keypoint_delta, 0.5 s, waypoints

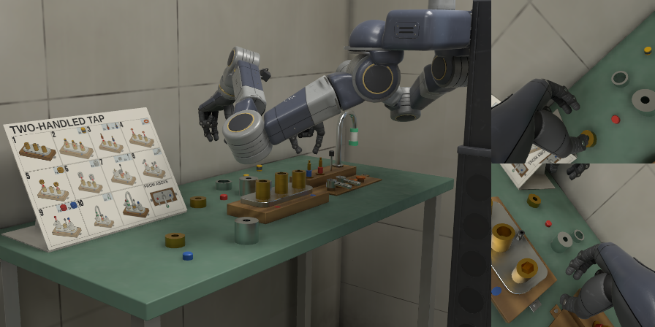R 174 347 1863, -1 100 1, -96 -1 29, 31, tips 15 24 124, 24 70 126, 7 70 126, -10 40 66, -22 39 60. L -69 303 1795, 0 100 0, 66 0 -75, 41, tips 15 -18 124, 24 -72 125, 6 -75 125, -10 -40 66, -21 -39 60. Base. Camera 487, 0 20 98, 100 0 0

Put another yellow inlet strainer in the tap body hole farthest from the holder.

R564506604494500482508501511t500500500i500500500m500500500r500500500l500500500 L531557611485501511514500489t501491499i499505499m500507499r500500500l500500500 B500500500
